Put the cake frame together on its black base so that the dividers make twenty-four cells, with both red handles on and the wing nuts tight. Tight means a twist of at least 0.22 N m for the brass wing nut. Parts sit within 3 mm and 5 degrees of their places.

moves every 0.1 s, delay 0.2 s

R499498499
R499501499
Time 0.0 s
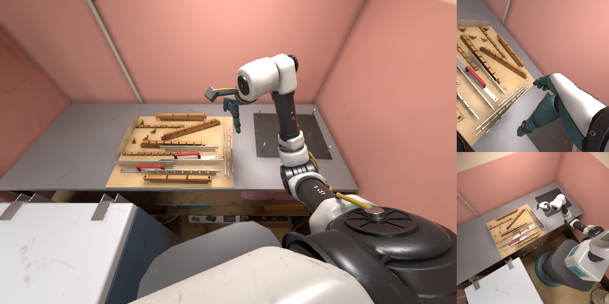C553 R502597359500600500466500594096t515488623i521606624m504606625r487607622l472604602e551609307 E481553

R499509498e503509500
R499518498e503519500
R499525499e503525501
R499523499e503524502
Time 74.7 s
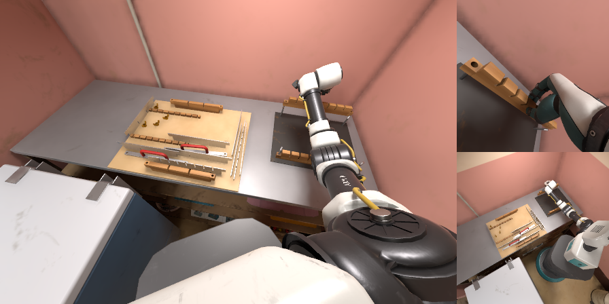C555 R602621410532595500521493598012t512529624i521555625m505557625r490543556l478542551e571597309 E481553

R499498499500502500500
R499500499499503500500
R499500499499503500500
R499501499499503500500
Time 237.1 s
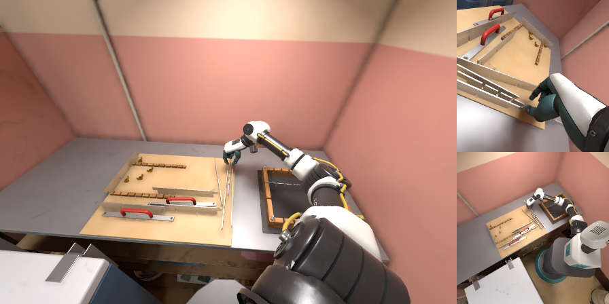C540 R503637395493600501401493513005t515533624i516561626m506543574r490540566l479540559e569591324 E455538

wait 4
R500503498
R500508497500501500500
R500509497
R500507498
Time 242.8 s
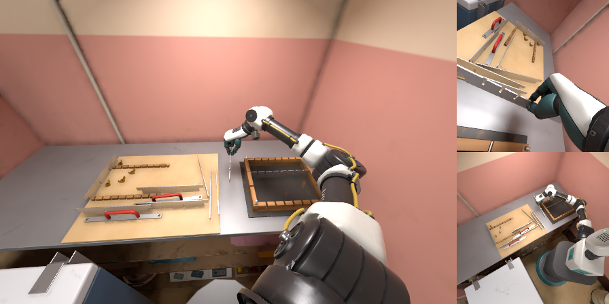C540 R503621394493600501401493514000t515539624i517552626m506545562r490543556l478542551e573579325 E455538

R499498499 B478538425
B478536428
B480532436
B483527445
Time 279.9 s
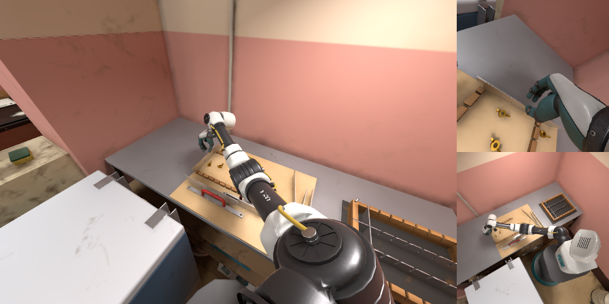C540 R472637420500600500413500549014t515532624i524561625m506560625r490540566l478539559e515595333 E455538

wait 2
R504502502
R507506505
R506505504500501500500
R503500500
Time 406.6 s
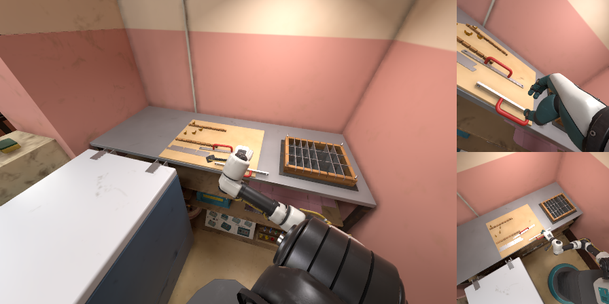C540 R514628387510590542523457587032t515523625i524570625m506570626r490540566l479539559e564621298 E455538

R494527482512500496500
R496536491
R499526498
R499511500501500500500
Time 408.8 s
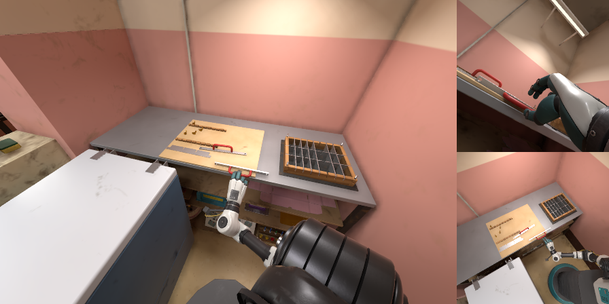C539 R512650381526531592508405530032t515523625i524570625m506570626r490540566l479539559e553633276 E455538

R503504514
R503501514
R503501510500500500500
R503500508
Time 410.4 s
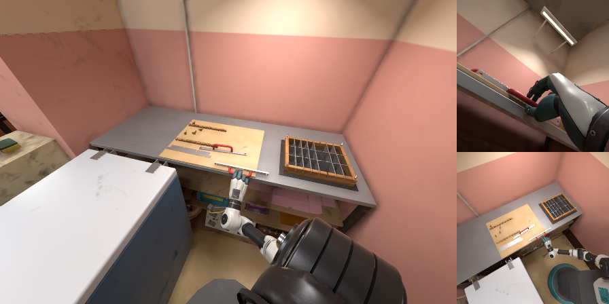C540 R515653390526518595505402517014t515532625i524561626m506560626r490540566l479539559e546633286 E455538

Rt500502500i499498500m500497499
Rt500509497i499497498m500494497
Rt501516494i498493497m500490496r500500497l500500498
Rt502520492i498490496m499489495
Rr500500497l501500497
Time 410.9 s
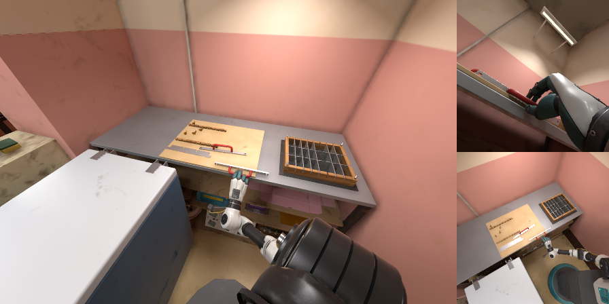C540 R515653390526517595505402517010t515534625i524558626m506558626r490540566l479539559e546633287 E455538

Rm499489495r500500497
Rr500500497l501501498
Ri498491497r500500497l500500498
hold
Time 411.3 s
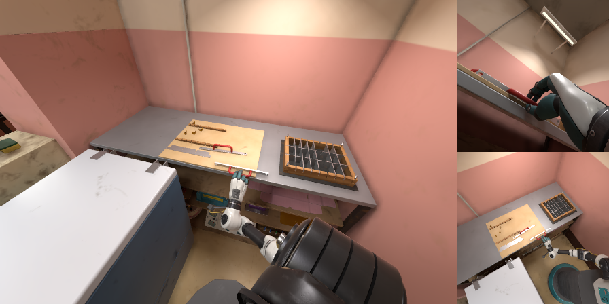C540 R515653390526517595505402517008t515535624i524558625m506557626r490540562l479539556e546633286 E455538

R499498499r500501497l500500498
R499493499497500501500
R499487499494500502500
R499482498492500502500r499501498l500501498
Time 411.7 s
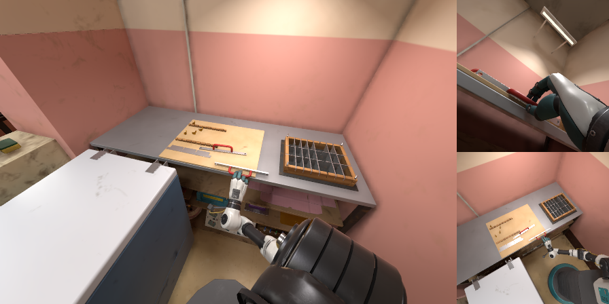C540 R515653390526518595505402517008t515535624i523557625m506557626r490540558l479540553e546633286 E455538

R499480498491500502500
R500478499488500503500
R500478500484500505500r500502499l500501499
R499479500482500505500
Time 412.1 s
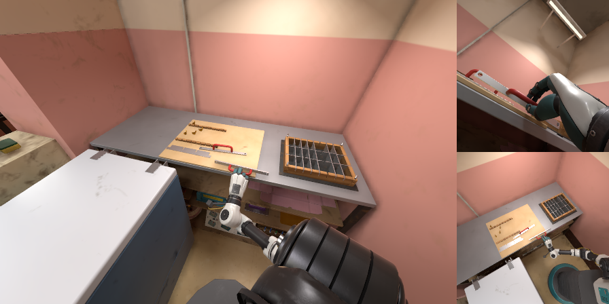C540 R514647390525530592508405529008t515535624i523558626m506557626r490541556l478541551e551632283 E455538

R499480500481500505500
R500480501481500505500
R500481502481500505500
R500481502481500505500
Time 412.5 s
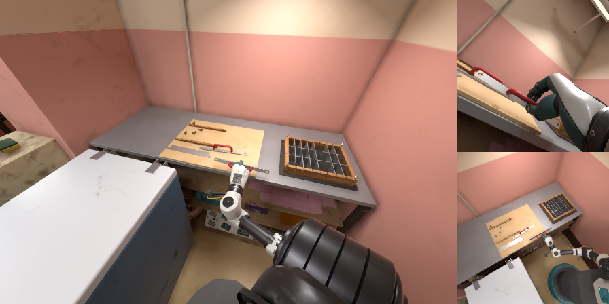C540 R515640390522555581515416553008t515535624i523558626m506557626r490543556l478541551e557630282 E455538

R500482502482501505500
R500481502481501505500
R500482502481500505500
R500482502481500505500
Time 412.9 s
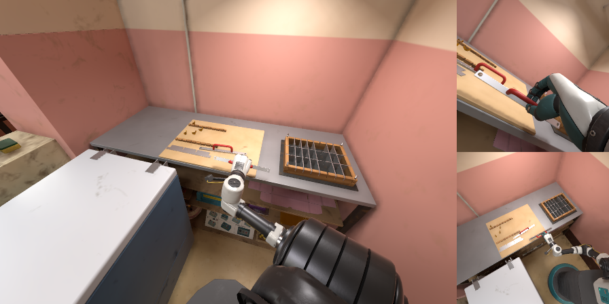C540 R515634390517576563521435573008t515535624i523558626m506557626r490543556l478541551e560628287 E455538

R500483502481500505500
R500482502481500505500
R500482502480500505500
R500483502480501505500t501518494
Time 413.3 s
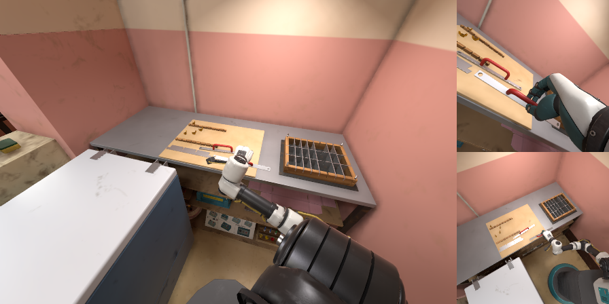C540 R515628390511591540524458588008t515535624i523558626m506557626r490543556l478541551e563621299 E455538

R499482503481501506500
R500483503481500506500
R500483502482500505500
R500489500488500503500
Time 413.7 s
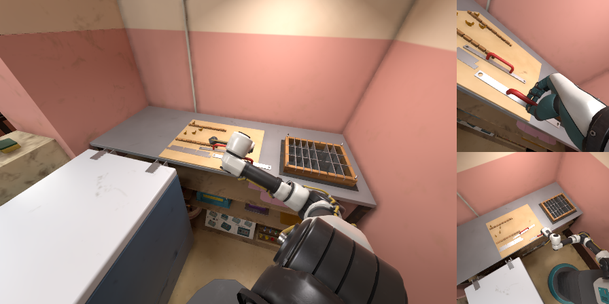C540 R515622391503599514527485595008t515535624i523558626m506557626r490543556l478541551e567607313 E455538

hold
R498498499
hold
hold
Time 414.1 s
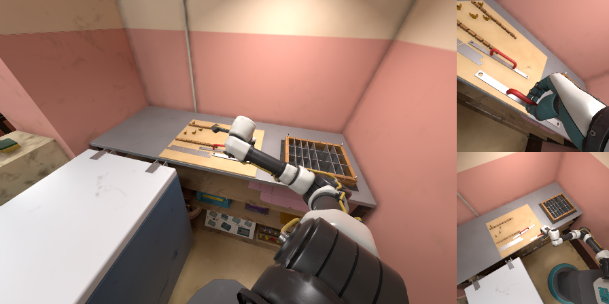C540 R515619390500600500527500596008t515535624i523558626m506557626r490543556l478541551e570597320 E455538

R499498499500500500500 B500498499
B501491496
R500498500 B502481492
B502471488
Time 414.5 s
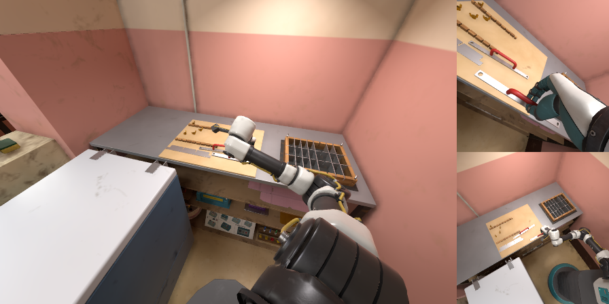C540 R515619391500600500527500596008t515535624i523558626m506557626r490543556l478541551e570597320 E455538

B502464484
B503458481
B504454479
B504452479
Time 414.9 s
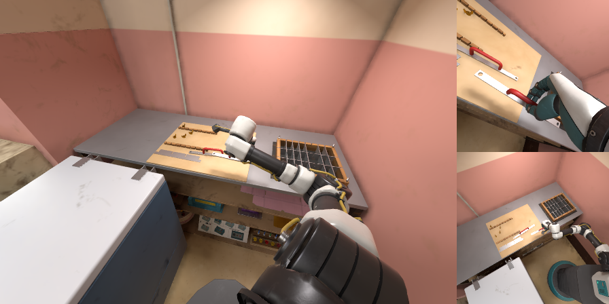C540 R515619391500600500527500596008t515535624i523558626m506557626r490543556l478541551e569596319 E455538

B503452479
B503455480
B502461482
B502468485
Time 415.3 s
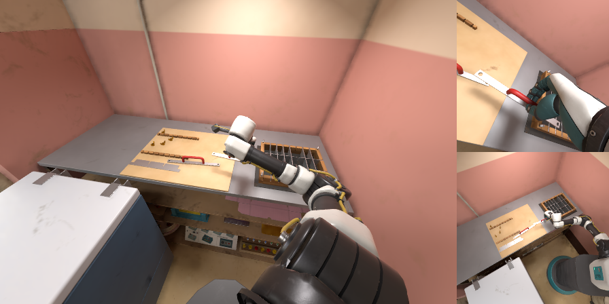C540 R515619391500600500527500596008t515535624i523558626m506557626r490543556l478541551e568597318 E455538

B502476489
B501486494
hold
hold
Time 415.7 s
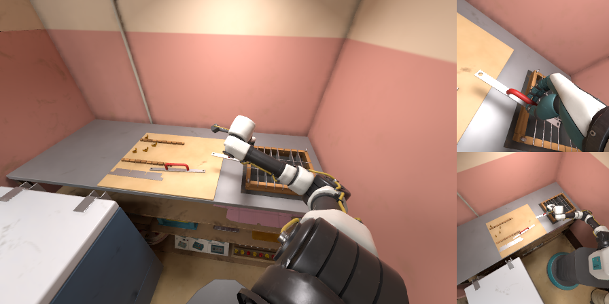C540 R514619390500600500526500596008t515535624i523558626m506557626r490543556l478541551e568597318 E454538

R496497503499492500500 B500500500
R495498510498485500500
R496499514498481500500
R496499513498481501500
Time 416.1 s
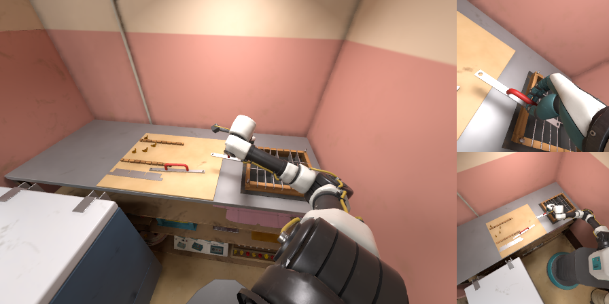C539 R514619392500600499520501598008t515535624i523558626m506557626r490543556l478541551e571596321 E455538

R495497510498480500500
R494496508498481500500
R494497507499480500500
R496498507499481500500
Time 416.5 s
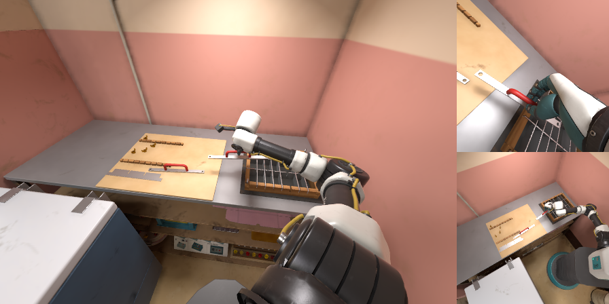C540 R512619396501600495492505600008t515535624i523558626m506557626r490543556l478541551e576584322 E455538

R498498507498481500500
R499498506498481500500
R500497505498480499500
R501498503498480499500
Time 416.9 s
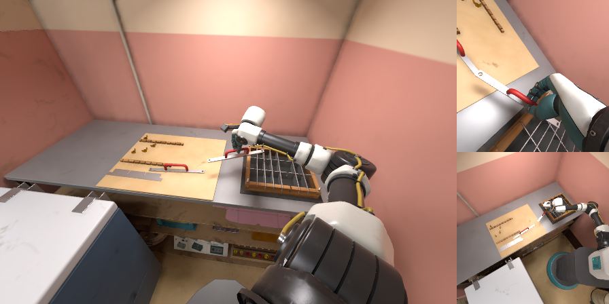C540 R511619399502600493466507594008t515535624i523558626m506557626r490543556l478541551e578578323 E455538

R501498502498481499500
R503498502499481499500
R504498502499481499500
R506498501499481498500
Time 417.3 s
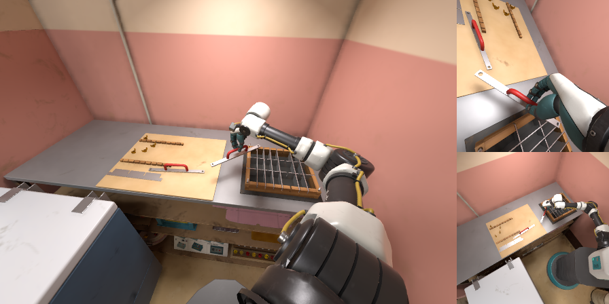C540 R512619401506599491439511578008t515535624i523558626m506557626r490543556l478541551e576577325 E455538

R507498501499480498500
R508498501498480498500
R509498501498481498500
R510498500499481498500
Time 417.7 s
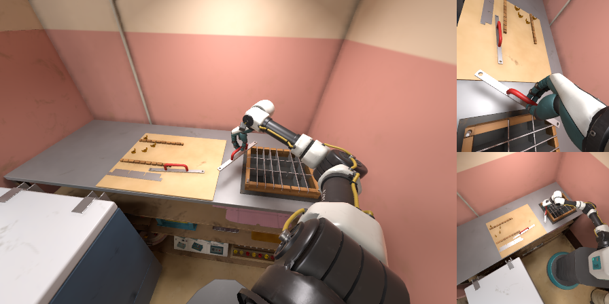C540 R515619402510599492422513561008t515535624i523558626m506557626r490543556l478541551e574579326 E455538

R511498500500480498500
R512497501499480498500
R513498501499480498500
R514499501499481497500
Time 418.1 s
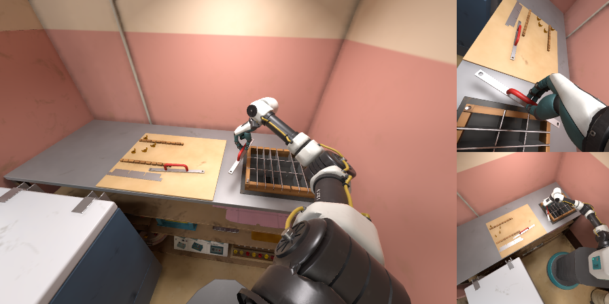C540 R519619403515599494409516537008t515535624i523558626m506557626r490543556l478541551e570582328 E455538

R512504500500484498500
R510508500500487498500
R506506499500492499500
Rt500517494
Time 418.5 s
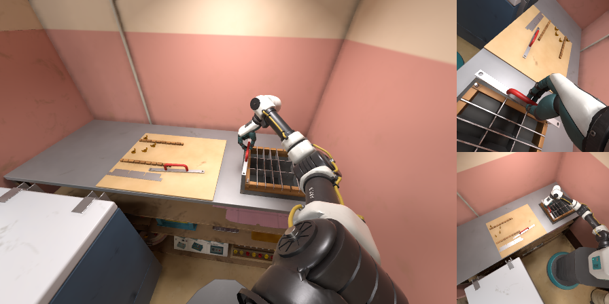C540 R525621404519598497403519514008t515535624i523558626m506557626r490543556l478541551e563584330 E455538

hold
hold
hold
hold
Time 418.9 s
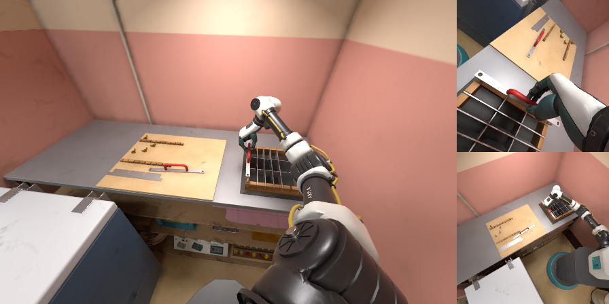C540 R526622404520598498402520509008t515535624i523558626m506557626r490543556l478541551e561585331 E455538

R501498498
hold
hold
hold
hold
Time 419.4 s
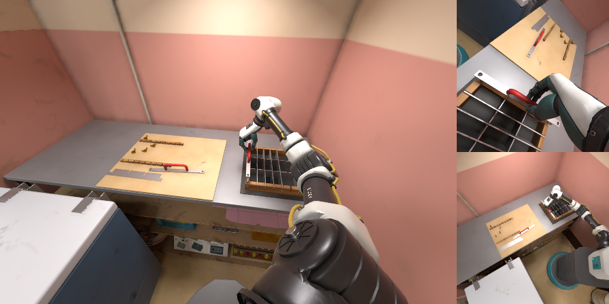C540 R526622404520598498402520509008t515535624i523558626m506557626r490543556l478541551e561585331 E455538

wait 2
R501500497500500499500
R502503497500501499500
R503505497500501499500
R502505497500501499500
R501502497
hold
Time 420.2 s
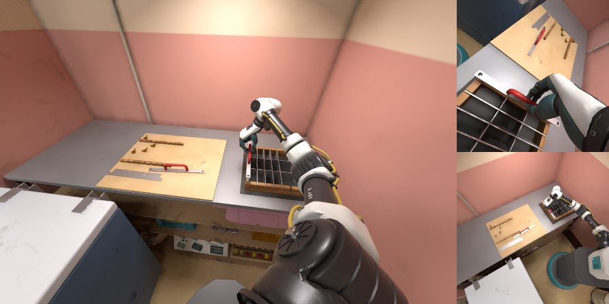C540 R527624404521598497403521510008t515535624i523558626m506557626r490543556l478541551e562585330 E455538

R500498498
hold
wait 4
R499499499500501500500
R499500500
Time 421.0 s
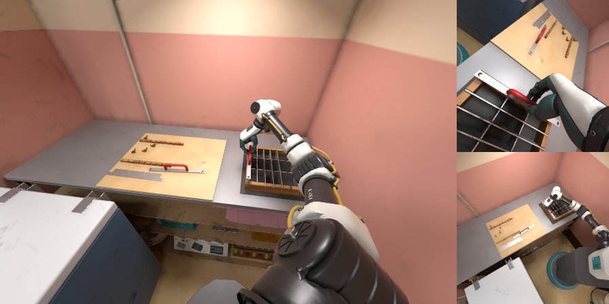C540 R527625404521598497403521510008t515535624i523558626m506557626r490543556l478541551e563586330 E455538

R499500499
R499499497
R500498495
R501498495
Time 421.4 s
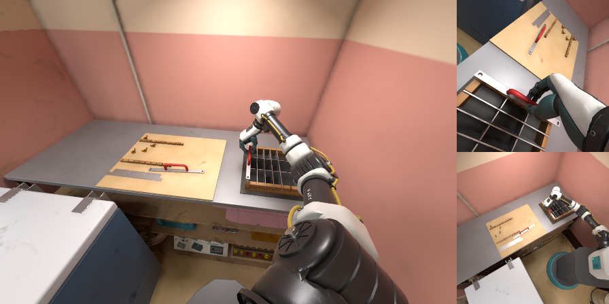C540 R527626404521598497403521511008t515535624i523558626m506557626r490543556l478541551e562586330 E455538

R502498497
R502499499
R501499501
R500499501
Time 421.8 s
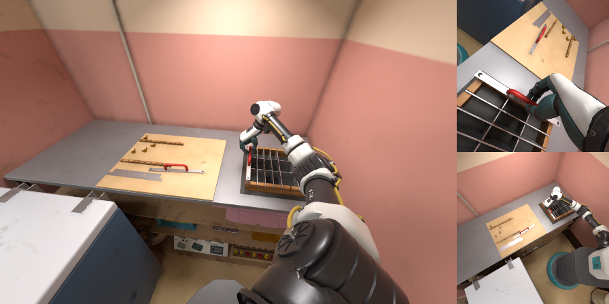C540 R527626403521598497403521511008t515535624i523558626m506557626r490543556l478541551e563586330 E455538

R499500499
R499501497
R499501497
hold
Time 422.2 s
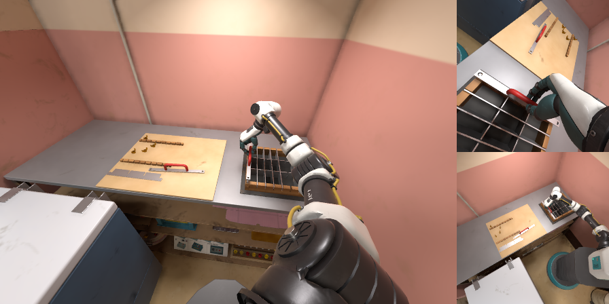C540 R527627404521598497403521511008t515535624i523558626m506557626r490543556l478541551e562586330 E455538

hold
hold
hold
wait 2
R500500499
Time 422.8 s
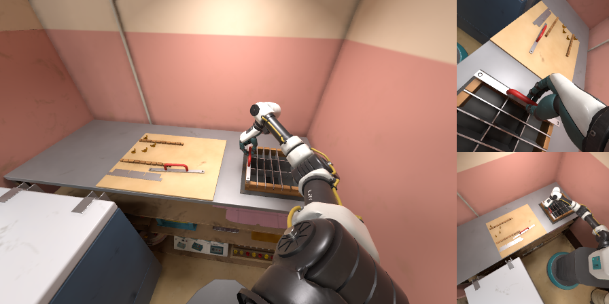C540 R527628404521598497403521511008t515535624i523558626m506557626r490543556l478541551e562587330 E455538

R499502500500500499500
R498503498
R498503497
R500502496
R501500496
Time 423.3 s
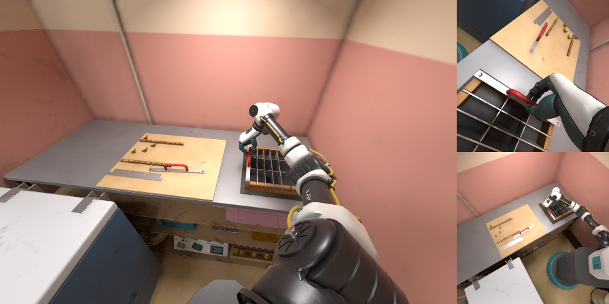C540 R527629404522597497403522511008t515535624i523558626m506557626r490543556l478541551e561588330 E455538

R502498497
R502498499t502517494i499491496m499490495
R501499500
R500499501
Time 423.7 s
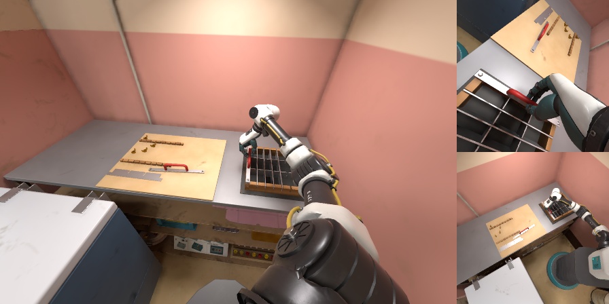C540 R527630403522597497403522511008t515535624i523558626m506557626r490543556l478541551e562588329 E455538

R498499500
R497499498
R498500496
R499501495
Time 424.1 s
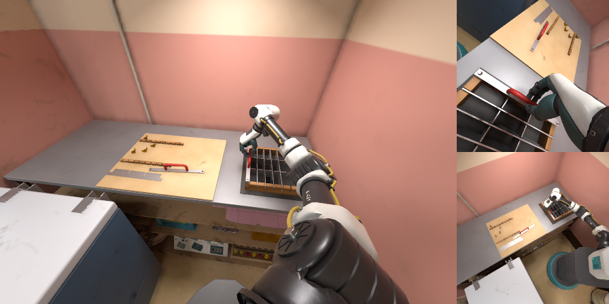C540 R527630404522598497403522511008t515535624i524557625m505557626r490543556l478541551e561588330 E455538

R500502497
R501502498
R501502498
Rm500492497
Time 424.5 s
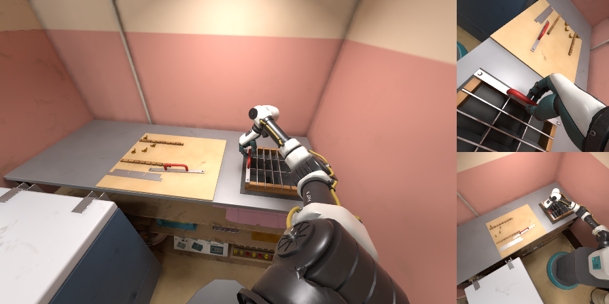C540 R527631403522597497403522511008t515535624i524557625m505557626r490543556l478541551e561589329 E455538

hold
Rt500508497m500495497
Ri499494498
hold
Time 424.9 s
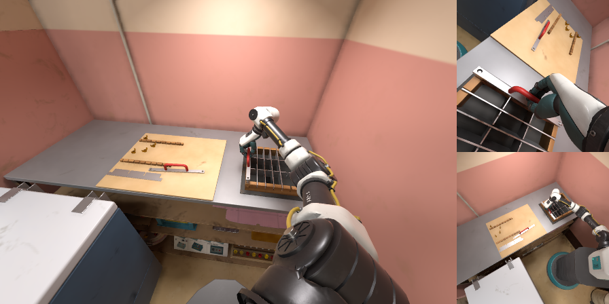C540 R527632403522597497403522511000t515544622i523553623m505551624r490543556l478541551e561589329 E455538

hold
Rm500496498
hold
hold
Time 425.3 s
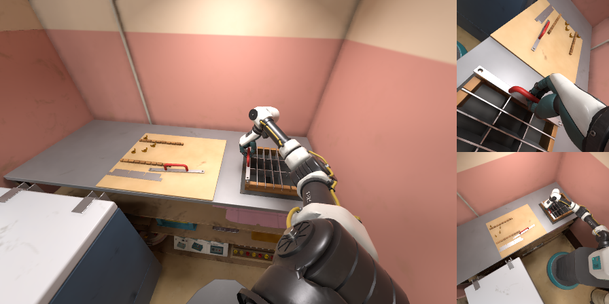C540 R527632403522597497403522511000t515543622i524552623m505551623r490543556l478541551e561589329 E455538

R500495498
R500493498
R499491498
R499491498
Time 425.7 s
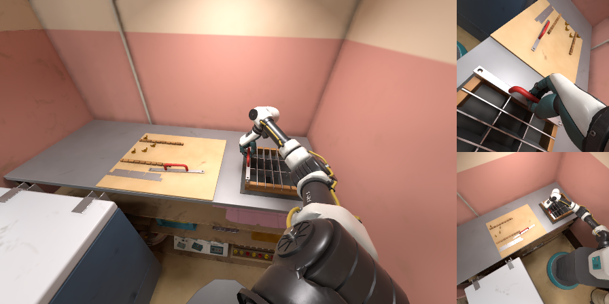C540 R527632403522597497403522511000t515543622i524552623m505550623r490543556l478541551e562588329 E455538

R499491498t502511496i499496499
R500491498
R500493498500500499500
R500496497500500498500m500495498
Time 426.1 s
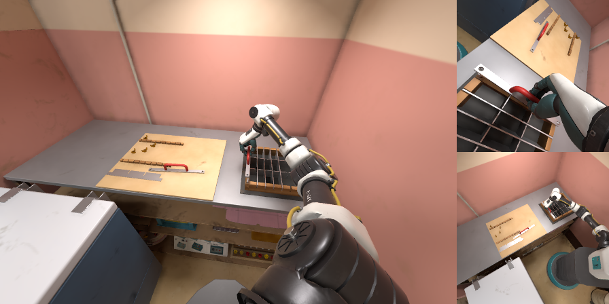C540 R527630404522597497403522511000t515544622i524552623m505550623r490543556l478541551e562588329 E455538

R499499497500500497500i498495498
R499499497500500496500
R498499497500500497500t501510496i499494498
R499499498501500497500i499494498
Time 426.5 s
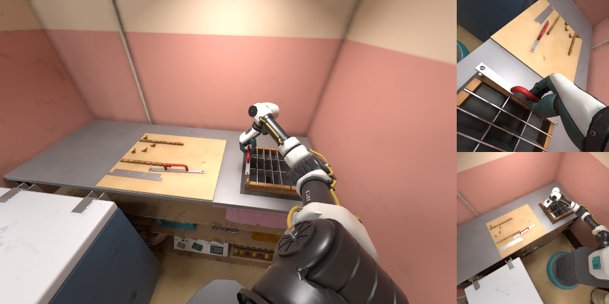C540 R527629403524597497404525511000t516545622i523553624m505550623r490543556l478541551e561588330 E455538

R499499498501500497500
R499499498500500497500t501511496
R499499498500500497500
R499499498500500496500m500495498
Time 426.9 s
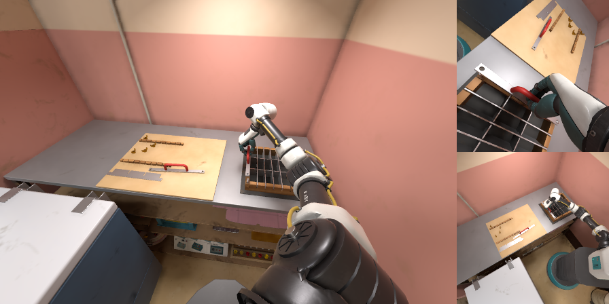C540 R527629403529596497405529511000t515544622i523553624m506550623r490543556l478541551e559590330 E455538

R499498498500500496500
R499498497500500497500i499493497m500494497
R500499497500500497500
R500499497500499497500t501512495
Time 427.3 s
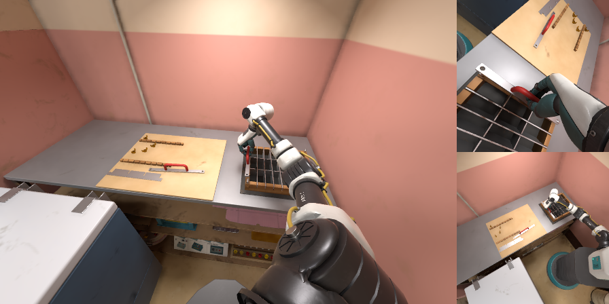C540 R527630403534594497407534511000t515545622i523553624m506550624r490543556l478541551e555591331 E455538

Ri498494498
R499497498500500499500
hold
hold
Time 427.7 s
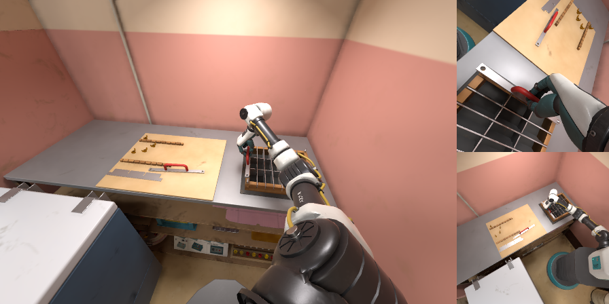C540 R527630403537593497408537511000t516545622i524552624m506550624r490543556l478541551e554592331 E455538

hold
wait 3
R500496498
R500494498
R500495498501500499500
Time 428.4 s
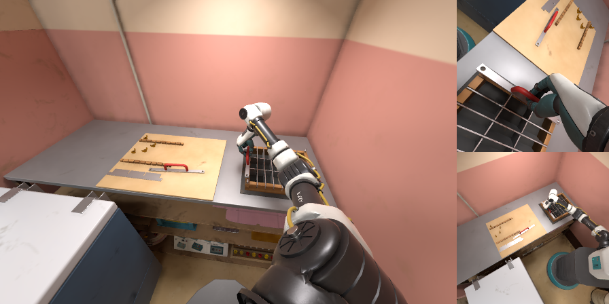C540 R527630403537593496408537511000t516545622i523553624m506550624r490543556l478541551e553593331 E455538

R500498497502499498500
R499500497502499497500
R500500497502499497500
R499500497501499497500
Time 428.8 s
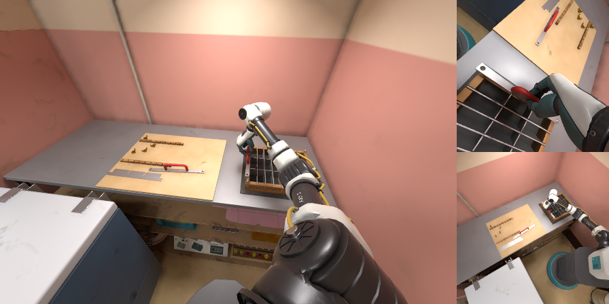C540 R527630403539592498409539511000t516545622i523553624m506550624r490543556l478541551e554593330 E455538

R500500498502499497500
R499500498502499498500
R500500498502499497500
R500500497
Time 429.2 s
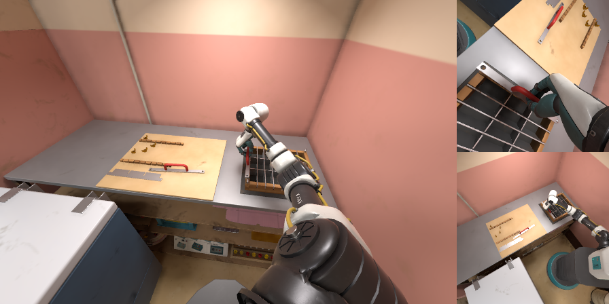C540 R527630403543590501410542511000t516545622i523553624m506550624r490543556l478541551e553594330 E455538

R500500497501500497500
R500500498502500497500
R499500498502499497500
hold
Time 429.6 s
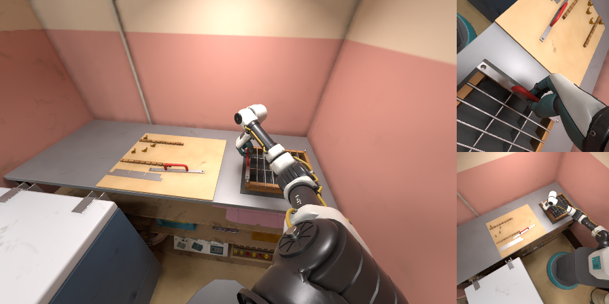C540 R527631403546589502412546511000t516545622i523553624m506550624r490543556l478541551e552595330 E455538

hold
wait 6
R500498498501500499500
R501498498501499499500
R501499498501499498500
